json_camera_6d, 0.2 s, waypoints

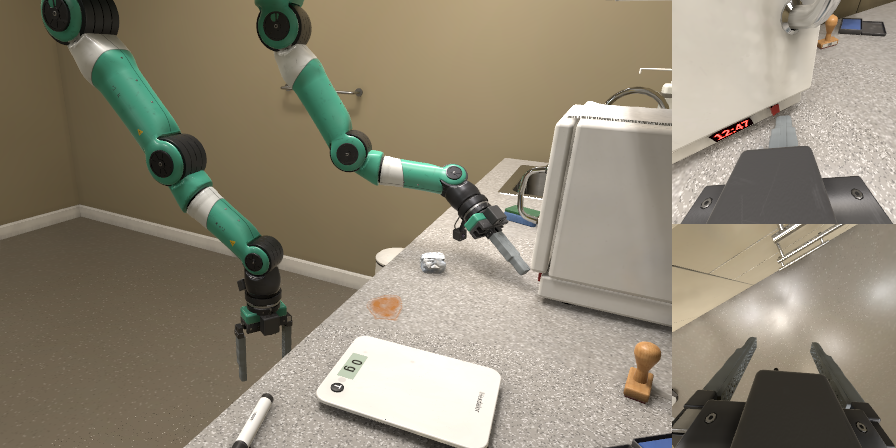R -142 288 987, -3 94 33, -87 14 -48, 80. L 374 88 989, 47 75 -46, -81 17 -56, 0. Base. Camera 1348, 3 -94 -33
{"right": {"position": [-0.142, 0.288, 0.987], "rotation": [0.497, 0.299, -0.814, -0.867, 0.139, -0.478], "gripper": 0.080}, "left": {"position": [0.374, 0.088, 0.989], "rotation": [0.348, -0.635, -0.690, -0.810, 0.167, -0.562], "gripper": 0.000}, "base": [0.000, 0.000, 0.000]}

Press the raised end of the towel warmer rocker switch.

{"right": {"position": [-0.143, 0.288, 0.987], "rotation": [0.497, 0.300, -0.814, -0.867, 0.138, -0.479], "gripper": 0.080}, "left": {"position": [0.387, 0.093, 0.984], "rotation": [0.352, -0.626, -0.696, -0.810, 0.168, -0.561], "gripper": 0.000}, "base": [0.000, 0.000, 0.000]}
